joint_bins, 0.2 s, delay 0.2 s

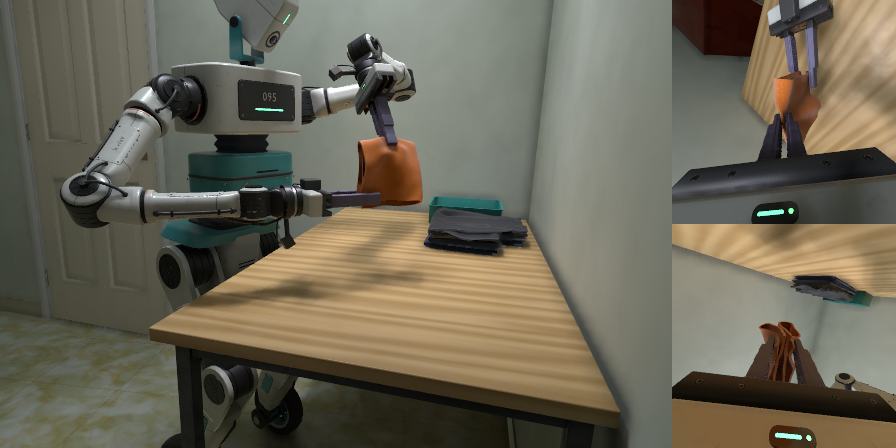R joints 21 49 -47 115 135 -11 -87, 479 -26 963, 50 87 0, -87 50 0, 34. L joints 104 32 -82 113 80 -78 -36, 494 23 1081, 49 -29 -82, -71 41 -57, 8. Torso joints 344. Base. Camera 997 -857 1120, -58 79 -22, 80 59 2

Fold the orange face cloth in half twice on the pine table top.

129 129 127 129 128 129 129 87 128 128 128 128 128 128 128 8 128 128 128 128
